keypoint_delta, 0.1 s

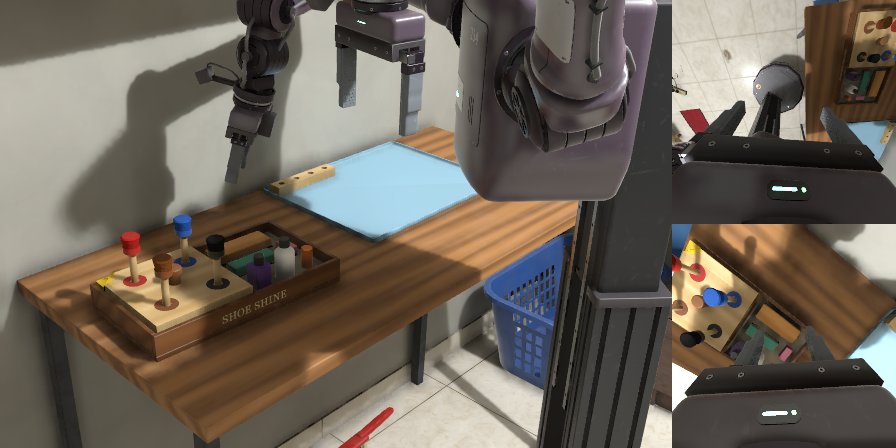R -167 552 1325, -25 97 3, 10 0 99, 59. L 51 315 940, 0 100 0, -56 0 83, 110. Base. Camera 734, 0 44 90, 100 -1 0

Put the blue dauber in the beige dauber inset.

R528496540500500501501499501 L500500500 B500500500
